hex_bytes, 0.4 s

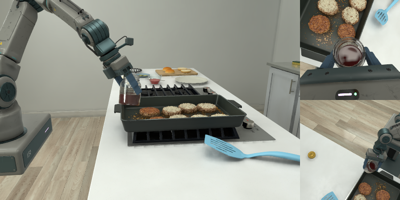R -62 223 840, 50 87 5, 52 -25 -82, 72. Camera 1323, 0 29 96, 100 0 0

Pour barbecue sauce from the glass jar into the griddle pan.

81476C8406A75FE5D770C
